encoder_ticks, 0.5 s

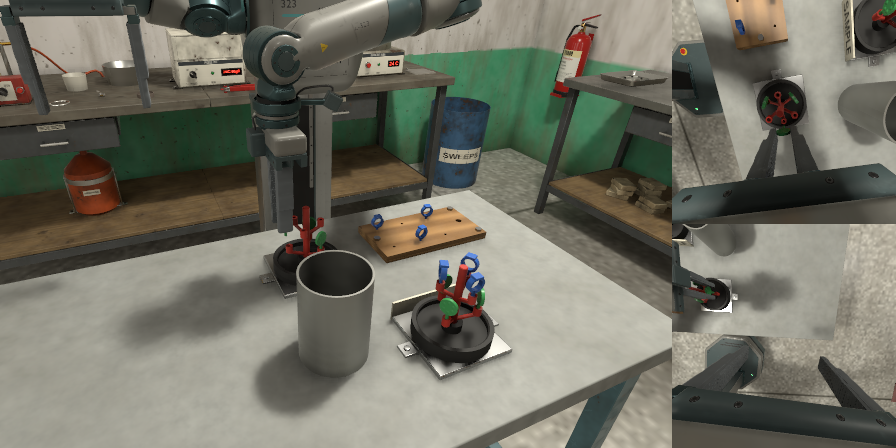R joints 135 71 -118 115 108 -98 42, 472 -440 298, 0 0 -100, 0 -100 0, 128. L joints 98 -11 -106 70 104 -76 172, 584 -190 114, 0 0 -100, 100 7 0, 24. Torso joints 685. Base. Camera 1206 -316 480, -81 29 -51, 32 95 2
3581,2858,703,3359,3279,938,2523,128,3164,1925,837,2848,3231,1185,4008,24,685,0,0,2048

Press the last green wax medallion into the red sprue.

3581,2858,703,3359,3279,939,2522,128,3183,1921,779,2854,3273,1236,4012,1,685,0,0,2048
